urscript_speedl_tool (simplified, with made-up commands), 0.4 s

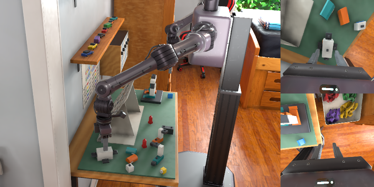R 241 814 2005, 0 100 0, 14 0 99, 36. L -129 870 1205, 0 100 0, 26 0 -97, 52. Base. Camera 954, 2 45 89, 100 -4 0

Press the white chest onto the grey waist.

right: speedl(in_tool([0.000, 0.000, 0.000, 0.00, 0.00, 0.00]), a=5)
right: rq_move(172)
left: speedl(in_tool([0.001, 0.001, 0.017, 0.00, 0.00, 0.00]), a=5)
left: rq_move(135)
set_base([0.000, 0.000, 0.000])
